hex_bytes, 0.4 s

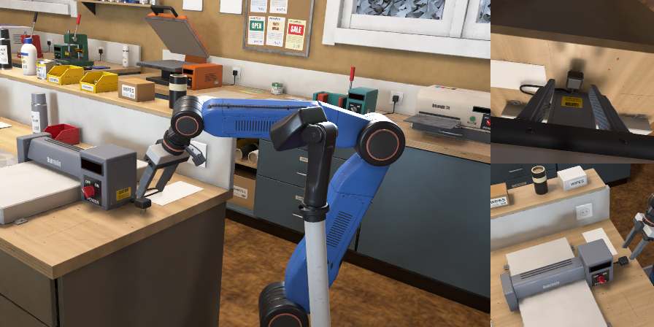R -236 506 1278, -40 87 29, -60 -1 -80, 64. Camera 585, 2 30 95, 100 -7 0

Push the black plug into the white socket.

8038237FF8017E68057F0
